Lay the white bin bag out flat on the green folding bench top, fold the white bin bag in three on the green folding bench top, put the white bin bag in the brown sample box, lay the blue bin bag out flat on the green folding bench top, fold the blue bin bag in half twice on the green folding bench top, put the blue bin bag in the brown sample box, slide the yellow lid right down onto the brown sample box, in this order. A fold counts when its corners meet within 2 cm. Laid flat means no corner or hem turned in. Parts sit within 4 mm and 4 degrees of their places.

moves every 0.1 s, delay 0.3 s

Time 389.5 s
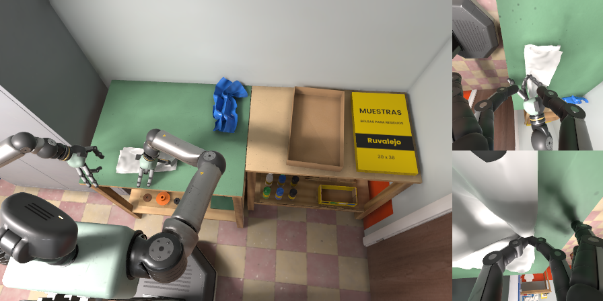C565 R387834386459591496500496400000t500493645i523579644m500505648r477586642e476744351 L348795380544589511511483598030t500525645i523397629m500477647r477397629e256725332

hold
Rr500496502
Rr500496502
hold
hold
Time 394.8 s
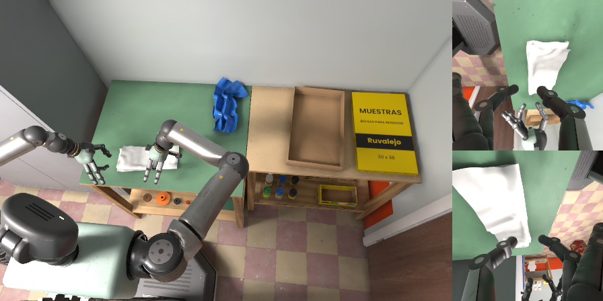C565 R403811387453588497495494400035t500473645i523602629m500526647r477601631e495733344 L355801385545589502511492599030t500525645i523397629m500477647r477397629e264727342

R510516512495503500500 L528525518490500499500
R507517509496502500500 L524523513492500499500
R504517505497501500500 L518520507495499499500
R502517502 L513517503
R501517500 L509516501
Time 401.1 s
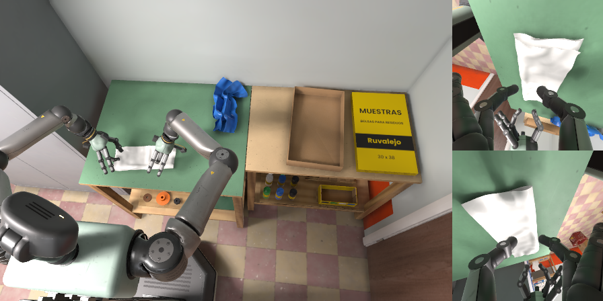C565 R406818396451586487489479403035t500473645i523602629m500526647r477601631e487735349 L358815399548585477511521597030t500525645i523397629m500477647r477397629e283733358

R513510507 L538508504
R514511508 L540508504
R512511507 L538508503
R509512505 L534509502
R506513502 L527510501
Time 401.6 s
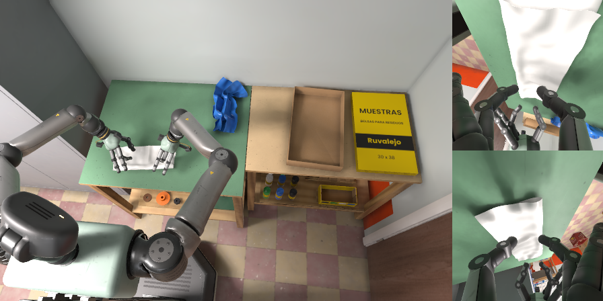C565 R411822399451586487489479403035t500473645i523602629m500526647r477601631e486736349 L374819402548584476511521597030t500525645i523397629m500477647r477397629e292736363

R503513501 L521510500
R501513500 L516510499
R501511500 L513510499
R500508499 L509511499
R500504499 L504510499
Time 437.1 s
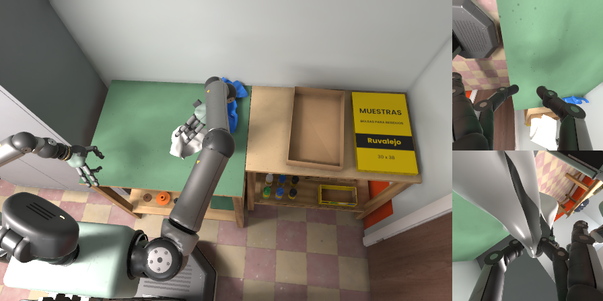C565 R446776405425558469491444418000t500492646i523584643m500510648r477578645e485705350 L349795380544589511511483598029t500525645i523398629m500477646r477400632e256722332

hold
hold
hold
hold
hold
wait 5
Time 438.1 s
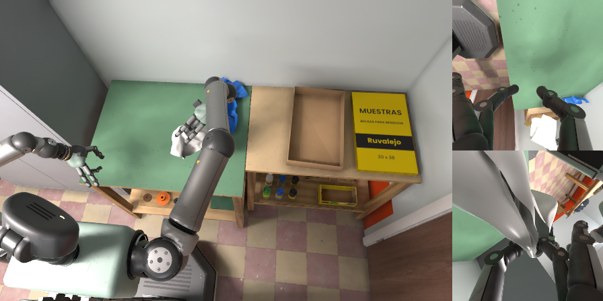C565 R446776405425558469491444418000t500492646i523584643m500510648r477578645e485705350 L349795380544589511511483598029t500525645i523398629m500477646r477400632e256722332

hold
hold
hold
hold
R500499499499502498500
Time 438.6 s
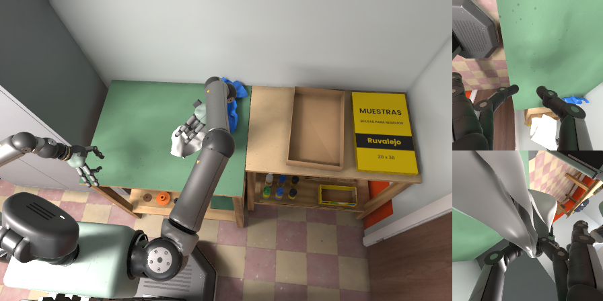C565 R446776405425558469491444418000t500492646i523584643m500510648r477578645e485705350 L349795380544589511511483598029t500525645i523398629m500477646r477400632e256722332

R499498499499504497500
R498498500498507495500e507500496
R497499501497509492500
R497498501497511490500e516500491
R496497501496513489500
R496496502496514489500e515499490
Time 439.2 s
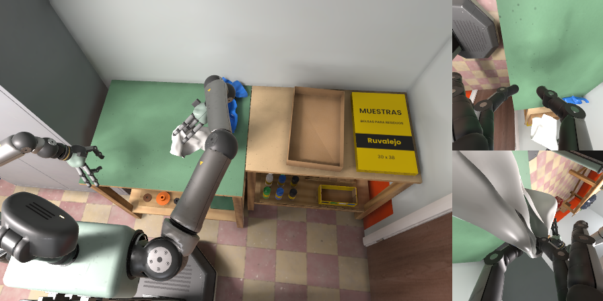C565 R445775406427562473481443420000t500492646i523584643m500510648r477578645e487705349 L348795380544589511511483598029t500525645i523398629m500477646r477400632e256722332

R496497503497514489500e512498491
R496497503497514491500e511499492
R496498502497515493500e512504492
R497498502498516496500
R498499501499516498500
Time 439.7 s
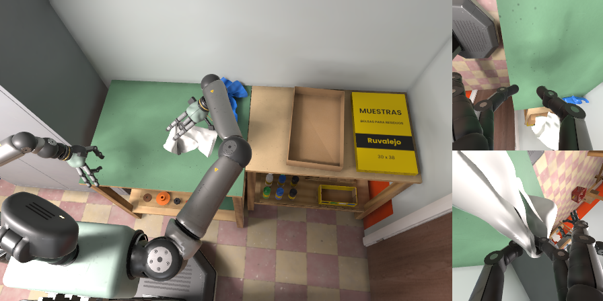C565 R443775409436575486451445432000t500492646i523584643m500510648r477578645e497705343 L349795380544589511511483598029t500525645i523398629m500477646r477400632e256722332

R498499500500517498500
R498498501500518499500
R498499501500518500500
R497499501500518500500
R497499501500518499500
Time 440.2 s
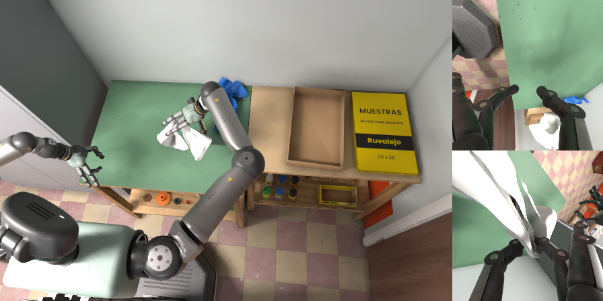C565 R442774410439580501430448451000t500492646i523584643m500510648r477578645e507709336 L349795380544589511511483598029t500525645i523398629m500477646r477400632e256722332

R498499501500518499500
R497499501500518500500
R497498501500517500500
R497499501500517499500
R497499501500517499500
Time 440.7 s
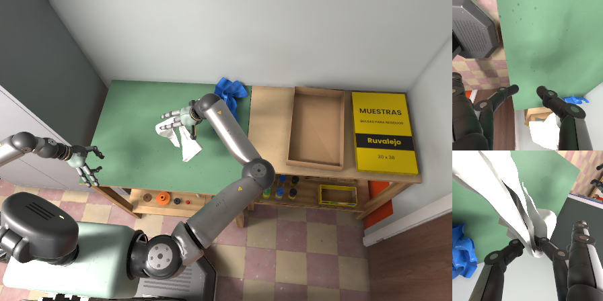C565 R440774412445581523416449481000t500492646i523584643m500510648r477578645e514714329 L349795380544589511511483598029t500525645i523398629m500477646r477400632e256722332

R497500501500516500500
R497499501500514500500
R498499500500510500500
R498499500500506499500
R499499499500503499500
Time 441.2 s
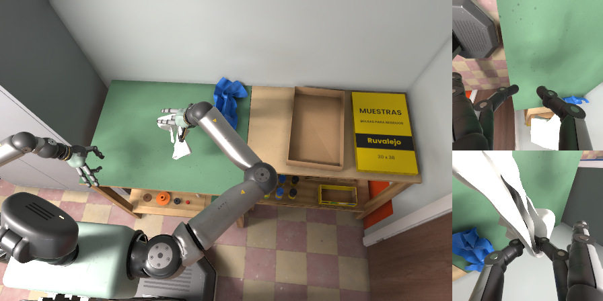C565 R439774414456581539414449509000t500492646i523584643m500510648r477578645e516716327 L349795380544589511511483598029t500525645i523398629m500477646r477400632e256722332

R500499499
hold
hold
hold
hold
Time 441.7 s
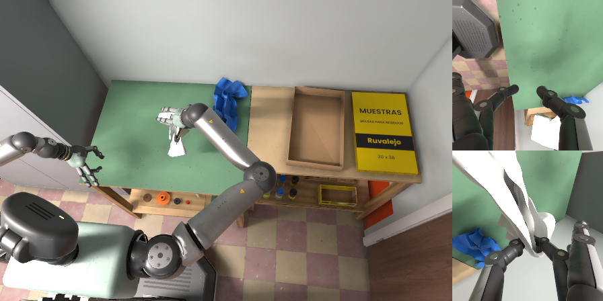C565 R438774415460582542415450516000t500492646i523584643m500510648r477578645e515716327 L349795380544589511511483598029t500525645i523398629m500477646r477400632e256722332

hold
hold
hold
hold
hold
hold
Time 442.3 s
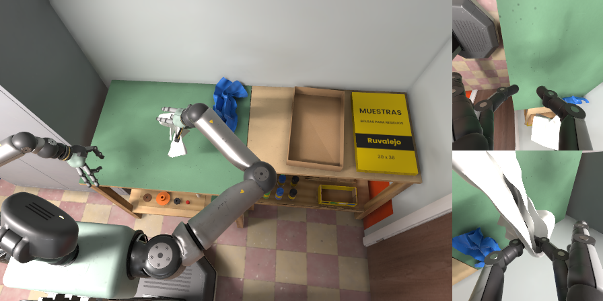C565 R438774414460582542415450516000t500492646i523584643m500510648r477578645e515716327 L349795380544589511511483598029t500525645i523398629m500477646r477400632e256722332

hold
hold
hold
hold
B501494500
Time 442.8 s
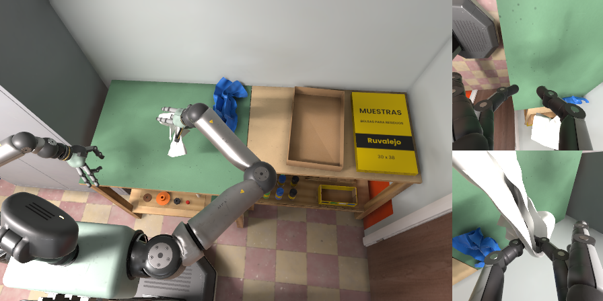C565 R438774414460582542415450516000t500492646i523584643m500510648r477578645e515716327 L349795380544589511511483598029t500525645i523398629m500477646r477400632e256722332

B502483500
B504471500
B505461500
B507452499
B508445499
B509439499
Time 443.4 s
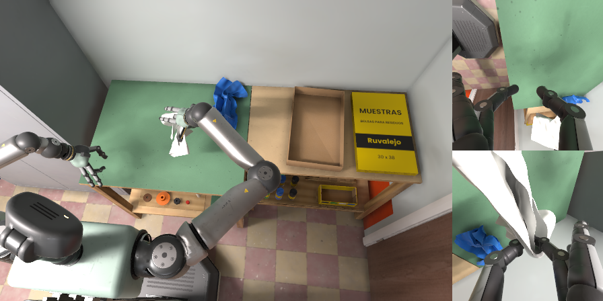C565 R444774415461582542414451516000t500493646i523584643m500510648r477578645e522716327 L354795380544589511511483598029t500525645i523398629m500477646r477400632e263722332

B509437500
B509437500
R500499498 B508438499
B508442499
B507450499
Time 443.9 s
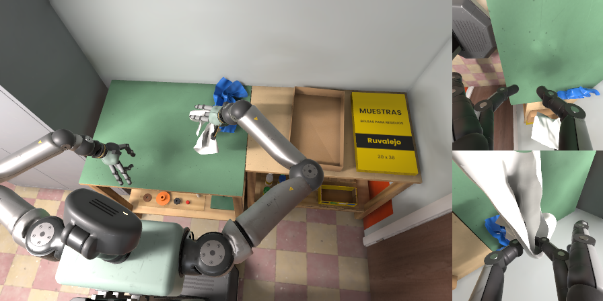C565 R476774415460582542415450516000t500493646i523584643m500510648r477578645e553716328 L386795382544589511511483598029t500525645i523398629m500477646r477400632e294722333

B506457500
B505467500
B503478500
B501490500
B502492500
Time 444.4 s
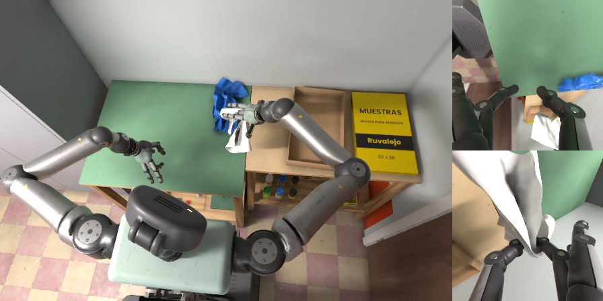C565 R508774416460581542415450516000t500493646i523584643m500510648r477578645e583716328 L418795382543589511511483598029t500525645i523398629m500477646r477400632e324722334

B504484500
B508470500
B511458500
B514449501
B515444501
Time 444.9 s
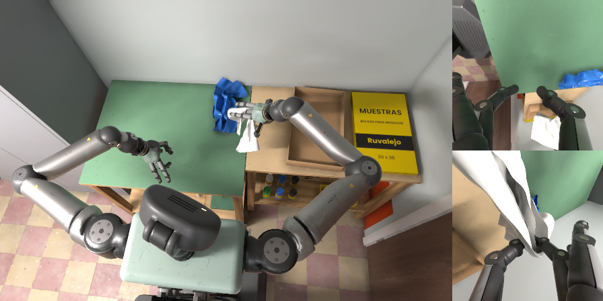C565 R514773416461582542414451516000t500493646i523584643m500510648r477578645e593716329 L425795383544589511511483598029t500525645i523398629m500477646r477400632e334722335

B514446501
B513451500
B511461500
B507472500
B503487501
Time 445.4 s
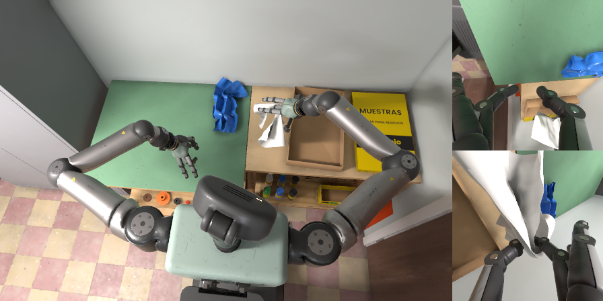C565 R545775421460582542415450516000t500493646i523584643m500510648r477578645e620717333 L455795387543589511511483598029t500525645i523398629m500477646r477400632e362722339

hold
hold
hold
hold
hold
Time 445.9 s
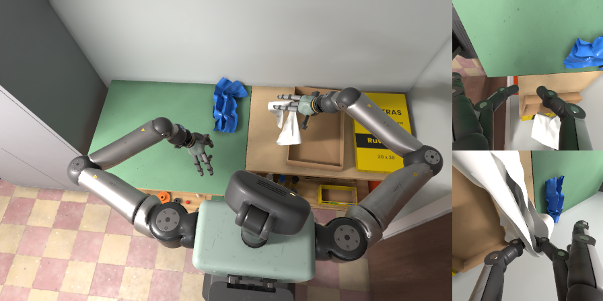C565 R557774422460581542415450516000t500493646i523584643m500510648r477578645e633716336 L467795389543589511511483598029t500525645i523398629m500477646r477400632e374722340

hold
hold
hold
hold
hold
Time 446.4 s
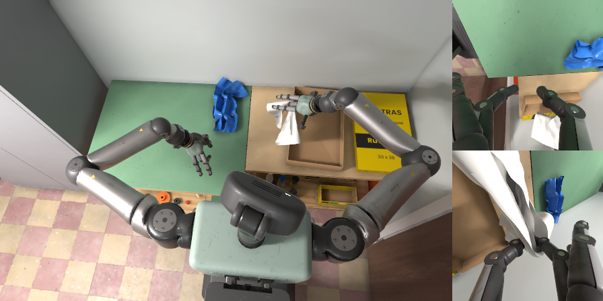C565 R556774423460582542415450516000t500493646i523584643m500510648r477578645e633716335 L467795389544589511511483598029t500525645i523398629m500477646r477400632e374722340

hold
hold
hold
hold
hold
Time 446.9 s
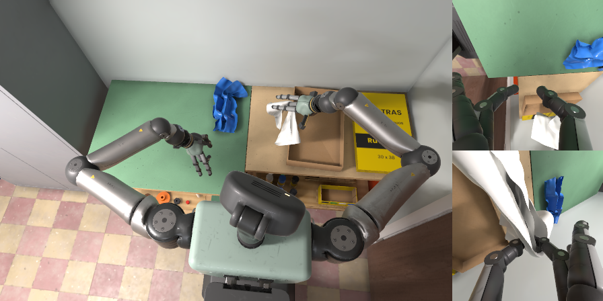C565 R556774423460582542415450516000t500493646i523585643m500510648r477578645e633716335 L466795389544589511511483598029t500525645i523398629m500477646r477400632e374722340

hold
hold
hold
hold
hold
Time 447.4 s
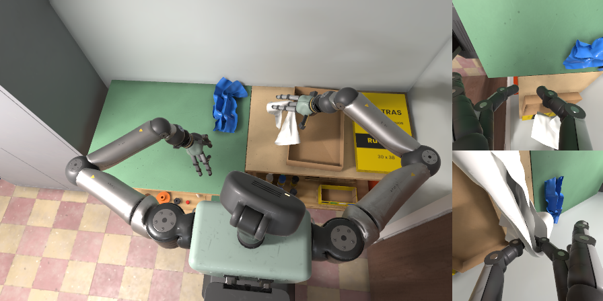C565 R556774422460582542415450516000t500493646i523585643m500510648r477578645e633716335 L466795389544589511511483598029t500525645i523398629m500477646r477400632e374722340

hold
hold
R500503502500502500500
R499508507501505500500
R498514515501509500500
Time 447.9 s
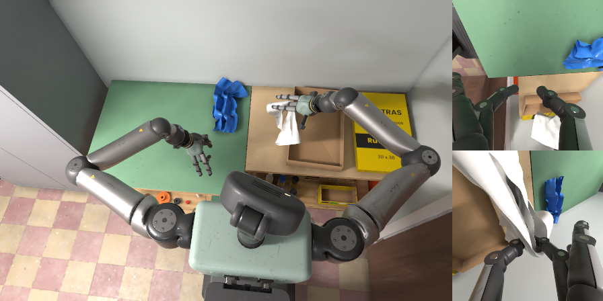C565 R556774422460582542415450516000t500493646i523585643m500510648r477578645e633716335 L467795389544589511511483598029t500525645i523398629m500477646r477400632e374722340

R497520521502513500500
R496525523502516499500
R497528522503516499500
R499529517503515499500
R502529510503513499500
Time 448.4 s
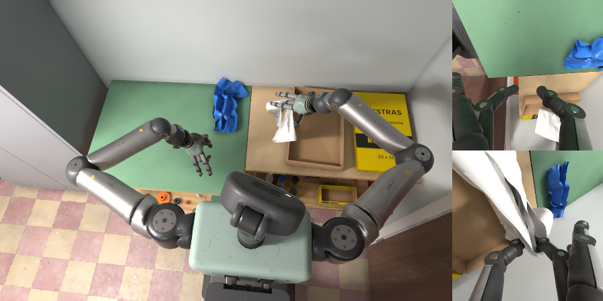C565 R555780429466581548417450526000t500493646i523585643m500510648r477578645e630720339 L467795388544589511511483598029t500525645i523398629m500477646r477400632e374722340

R506526504504510499500
R509524500504507500500e501513497
R514518497504505501500e506509492
R519513496504503501500
R522510496503501501500
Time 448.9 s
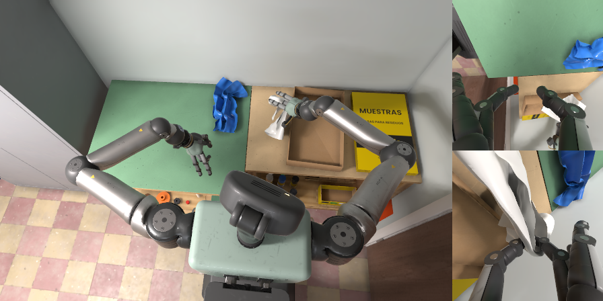C565 R555795437480580557425450543000t500493646i523585643m500510648r477578645e624728344 L466795389544589511511483598029t500525645i523398629m500477646r477400632e374722340

R522508496503501502500
R522509495503500502500
R521509495503499502500
R520510495502498502500
R519511496502497501500
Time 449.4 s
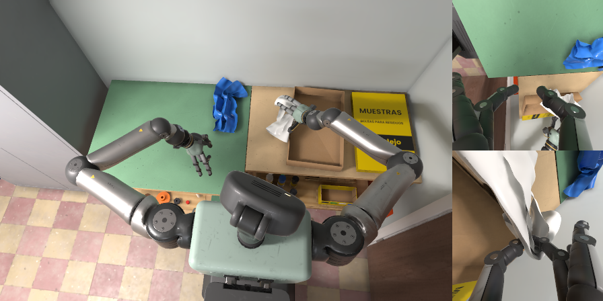C565 R566804436483575564429446545000t500493646i523585643m500510648r477578645e630732337 L466795389544589511511483598029t500525645i523398629m500477646r477400632e374722340

R519512496501497500500
R518511496501496500500
R518511495500495499500e505499493
R517510495499494498500
R517510497499493497500
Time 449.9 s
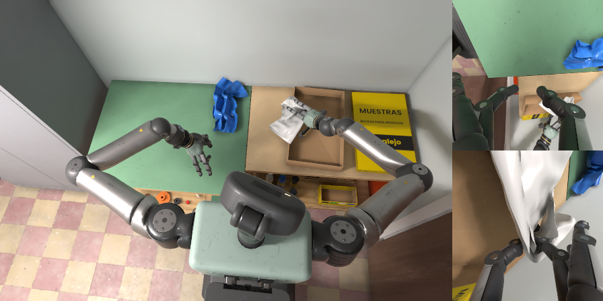C565 R576810435479572566429443541000t500493646i523585643m500510648r477578645e636735329 L467795388544589511511483598029t500525645i523398629m500477646r477400632e374722340

R516511496499493496500
R515511496498493495500
R515511497497493494500
R513511497497493493500
R512511497498493492500
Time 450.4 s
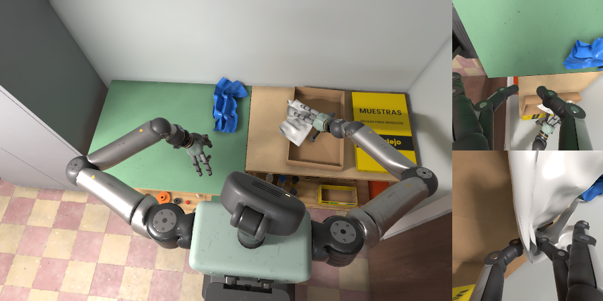C565 R585816433475574563423446533000t500493646i523585643m500510648r477578645e638735325 L467795388544589511511483598029t500525645i523398629m500477646r477400632e374722340

R511511498498494491500
R511512497497494490500
R510510497497495491500
R509509497498496492500
R506506498499497494500
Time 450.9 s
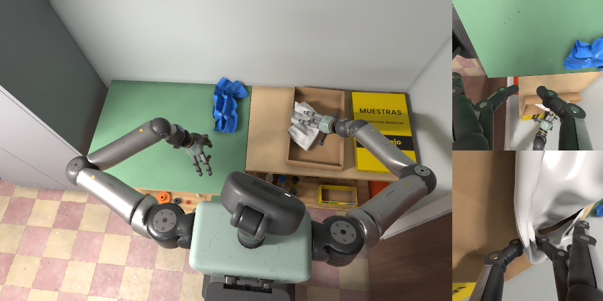C565 R593824432478580555412459523000t500493646i523585643m500510648r477578645e637735328 L467795389544589511511483598029t500525645i523398629m500477646r477400632e374722340

R504503498499498496500
R502501499
R501500499
hold
hold
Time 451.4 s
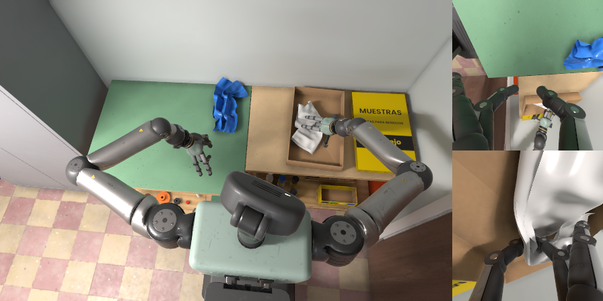C565 R598829431484585551406472518000t500493646i523585643m500510648r477578645e635734330 L467795389544589511511483598029t500525645i523398629m500477646r477400632e374722340

hold
hold
R500499500
hold
hold
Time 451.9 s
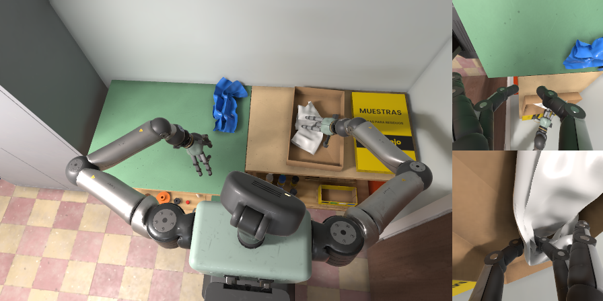C565 R598829431485585551406472518000t500493646i523585643m500510648r477578645e635734330 L467795389544589511511483598029t500525645i523398629m500477646r477400632e374722340

hold
hold
hold
hold
hold
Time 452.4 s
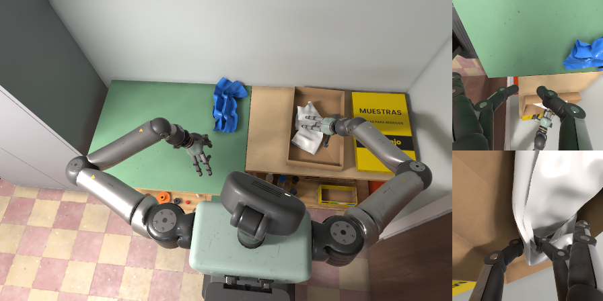C565 R598829431485585551406472518000t500493646i523585642m500510648r477578645e635734331 L467795389544589511511483598029t500525645i523398629m500477646r477400632e374722340

hold
hold
hold
hold
hold
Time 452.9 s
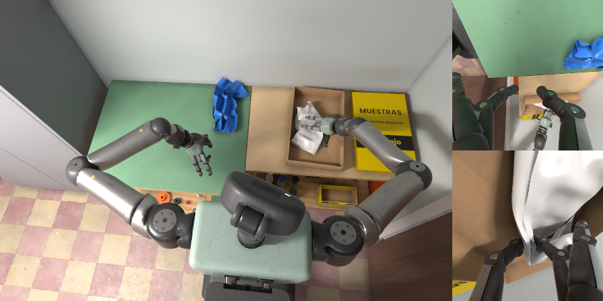C565 R598829431485585551406472518000t500493646i523585642m500510648r477578645e635734331 L467795389544589511511483598029t500525645i523398629m500477646r477400632e374722340

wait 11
Rt500509496i500504497m500487494r500501499
Rt500500498i500508494m500496497r500510495
Rt500487499i500515489m500509498r500514492
Rt500481499i500514490m500515499r500518489
Rt500482499m500516500r500515490
Rm500510500r500512491
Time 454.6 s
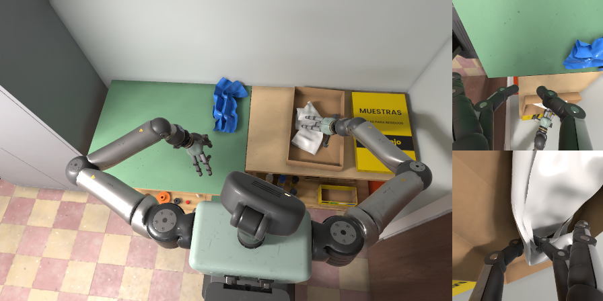C565 R598829431485585551406472518000t500492646i523586642m500510648r477580644e635734331 L467795389544589511511483598029t500525645i523398629m500477646r477400632e374722340

Ri500504496m500504500
Rt500498500m500501500
Ri500503497
Rr500501499
R501499499
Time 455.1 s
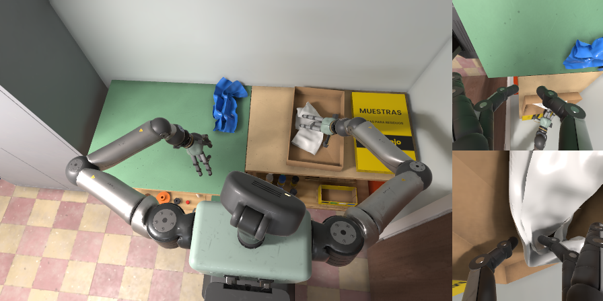C565 R598829431485585551406472518033t500475645i523599632m500525647r477600631e635734331 L467795389544589511511483598029t500525645i523398629m500477646r477400632e374722340

hold
R501500499
R501500499
hold
R501499498
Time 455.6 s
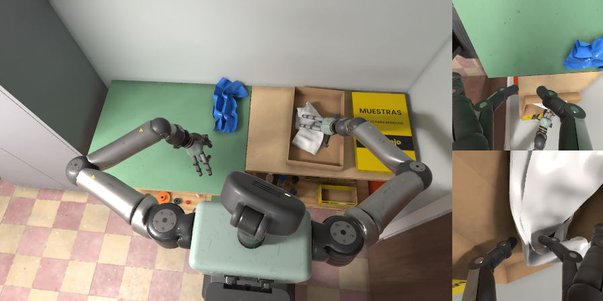C565 R598829431485585551406472518034t500473645i523602629m500525647r477603629e635734331 L467795389544589511511483598029t500525645i523398629m500477646r477400632e374722340

hold
R501499499
R501499499
R501499497
R502498495t500499500m500501500
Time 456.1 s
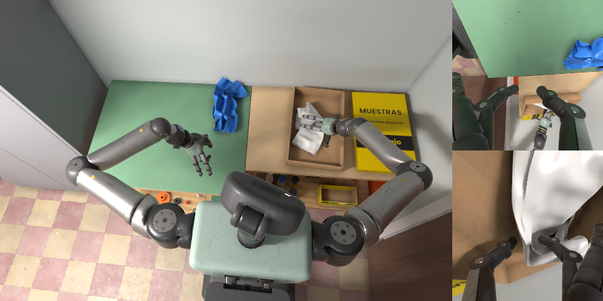C565 R599829431485585551406472518034t500473645i523602629m500525647r477603629e635734330 L467795389544589511511483598029t500525645i523398629m500477646r477400632e374722340

R502496492
R502494489t500497500m500503500e504494496
R501491488t500495500m500504500
R500487489t500496500
R499484491
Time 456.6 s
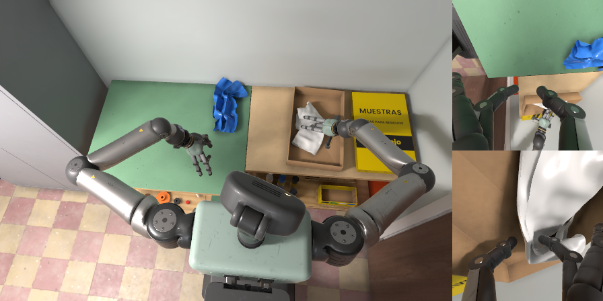C565 R600828429485585551406472518035t500473645i523602629m500526647r477603629e637734329 L467795389544589511511483598029t500525645i523398629m500477646r477400632e374722340

R498482493500501501500
R498484494500502504500
R498489496500504508500
R497493498501507511500
R496497498501508514500
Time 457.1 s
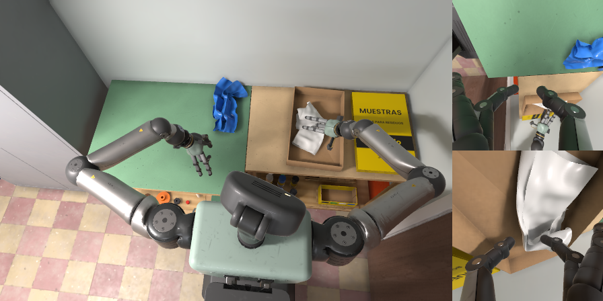C565 R600821424484585551406471519043t500469645i523602629m500530647r477603629e640730324 L467795389544589511511483598029t500525645i523398629m500477646r477400632e374722340

R496499498501509516500
R496499499501509516500
R496499498501509515500
R496499498501509516500
R496500498501509516500
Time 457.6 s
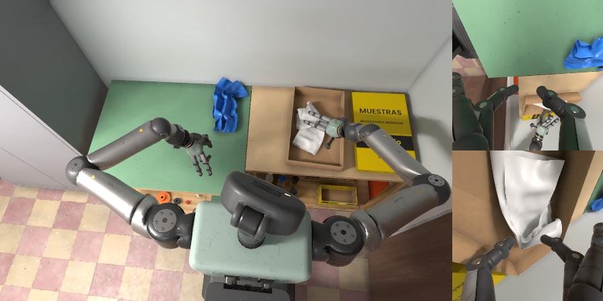C565 R597818423472579555420449531043t500469645i523602629m500530647r477603629e643731318 L467795389544589511511483598029t500525645i523398629m500477646r477400632e374722340

R497499499501509516500
R495499499502509516500
R495499499502509515500
R496500498501508514500
R497499498501507512500
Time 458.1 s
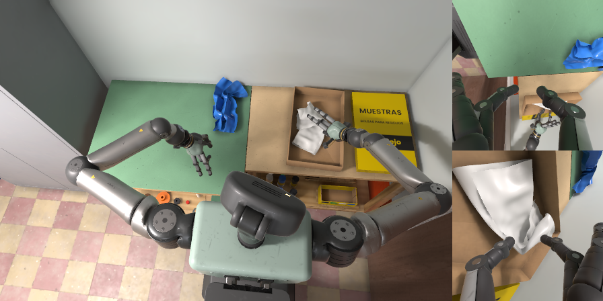C565 R595818423460568562445428543043t500469645i523602629m500530647r477603629e645735313 L467795388544589511511483598029t500525645i523398629m500477646r477400632e374722340

R498500498501505508500e500502499
R498499499501502504500
R499498500500501502500
R499500499
hold
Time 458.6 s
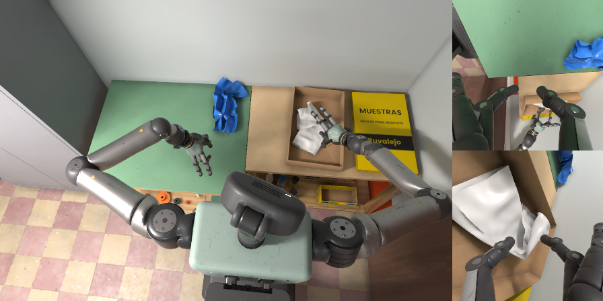C565 R593818423455558568467419548043t500469645i523602629m500530647r477603629e645739309 L467795388544589511511483598029t500525645i523398629m500477646r477400632e374722340

hold
hold
R500500501t500497500m500503500
R500502503t500494500m500506500
R499505507t500492500m500508500
R499506511t500499500m500501500
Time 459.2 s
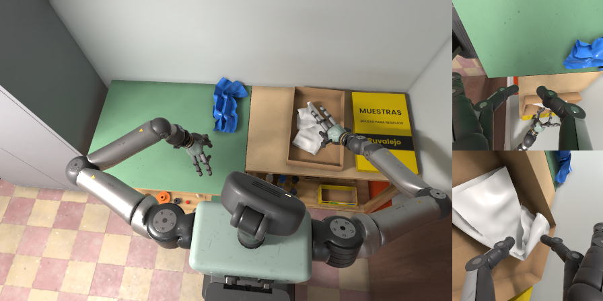C565 R593818423455558568468418548043t500469645i523602629m500530647r477603629e645739309 L467795388544589511511483598029t500525645i523398629m500477646r477400632e374722340

R498505513t500498500m500502500
R498504514t500495500m500504500
R497501514t500492500m500508500
R496499514
R494498514
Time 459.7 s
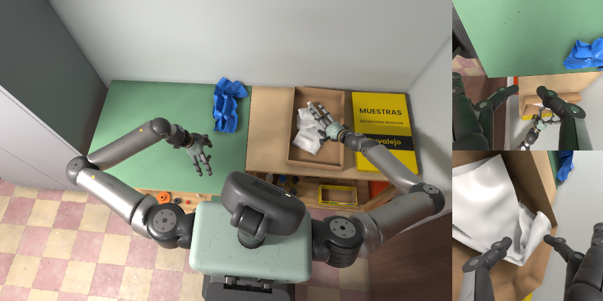C565 R593821428455558568468418548054t500464645i523602629m500535647r477603629e643741314 L467795389544589511511483598029t500525645i523398629m500477646r477400632e374722340

R493498513
R493498513
R492499512
R492499512
R491498512
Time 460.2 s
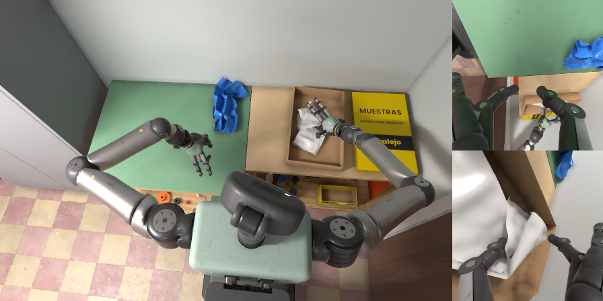C565 R590821437455558568468418548069t500456645i523602629m500543647r477603629e639743320 L467795389544589511511483598029t500525645i523398629m500477646r477400632e374722340

R492497511
R492496510
R493494509
R494492508500501501500
R498490507499503503500
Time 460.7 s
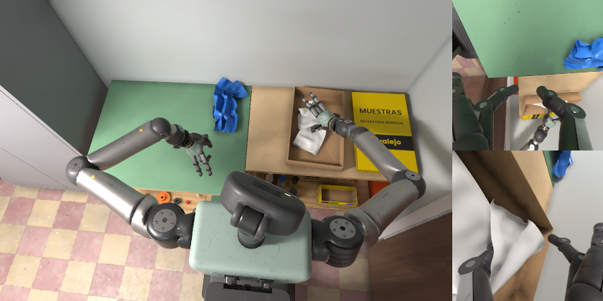C565 R585821444455558568468418548069t500456645i523602629m500543647r477603629e635745327 L467795389544589511511483598029t500525645i523398629m500477646r477400632e374722340

R502488505498504504500
R506486504497506505500
R509486504496507506500
R511486504496507507500e501493501
R513488505496508507500
